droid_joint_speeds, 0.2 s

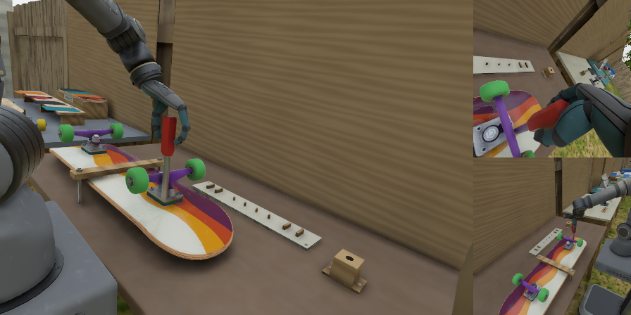R joints 28 -9 60 118 -30 73 106, 367 98 236, 0 0 -100, 45 -89 0, 38, tips 13 14 105, 18 64 106, 3 64 106. Torso joints 585. Base. Camera 33 -398 377, 72 64 -28, 68 -72 14

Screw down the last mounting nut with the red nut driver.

[-0.98, -0.71, -1.38, 0.78, 0.59, -1.52, -2.52, 0.52, 0.000, 0.000, 0.000, 0.000, 0.000, 0.000, 0.000, 0.000, 0.000, 0.000, 0.000, 0.000, 0.00]
